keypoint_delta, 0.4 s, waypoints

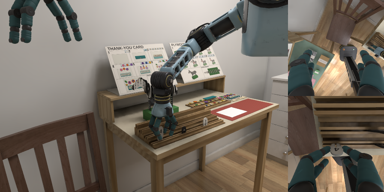R 61 367 756, 0 100 0, 85 0 53, 26, tips 19 -20 131, 19 22 132, -19 27 131, -19 -28 131. L -205 -19 457, 0 100 0, 45 0 89, 112, tips 19 66 131, 19 -66 131, -19 -66 131, -19 66 131. Base. Camera 427, -1 26 96, 100 4 0

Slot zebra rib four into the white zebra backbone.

R484421564525500503483498505t500505499i500493498m500500500r500500500 L500500500500500500500500500 B500500500
